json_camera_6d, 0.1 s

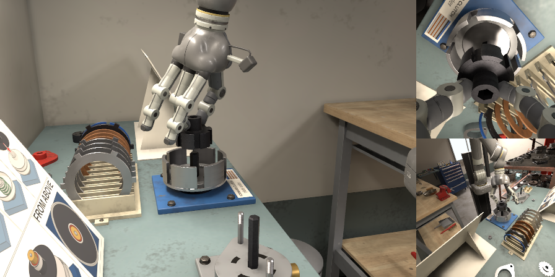R -28 -42 734, -19 88 43, -62 24 -75, 25, tips 0 -26 175, 30 95 177, 0 23 178, -30 95 177. Base. Camera 332, -2 -96 -29
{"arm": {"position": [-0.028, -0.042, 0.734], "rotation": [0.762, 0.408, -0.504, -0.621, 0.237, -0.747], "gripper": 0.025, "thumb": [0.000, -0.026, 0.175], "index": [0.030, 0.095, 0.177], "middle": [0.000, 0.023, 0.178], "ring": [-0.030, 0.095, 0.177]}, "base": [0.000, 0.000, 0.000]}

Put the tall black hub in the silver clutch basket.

{"arm": {"position": [-0.027, -0.044, 0.733], "rotation": [0.760, 0.410, -0.504, -0.623, 0.237, -0.746], "gripper": 0.010, "thumb": [0.000, -0.003, 0.166], "index": [0.030, 0.095, 0.177], "middle": [0.000, -0.013, 0.161], "ring": [-0.030, 0.095, 0.177]}, "base": [0.000, 0.000, 0.001]}
